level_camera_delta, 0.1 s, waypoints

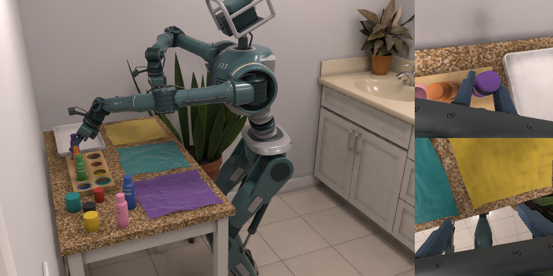R -228 625 1810, 0 100 0, -29 0 96, 110. L -527 713 1541, -61 79 -2, -2 1 100, 30. Base. Camera 785, 0 40 91, 100 1 0

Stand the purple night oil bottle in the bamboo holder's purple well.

R500500500 L500501500500500500497 B500500500
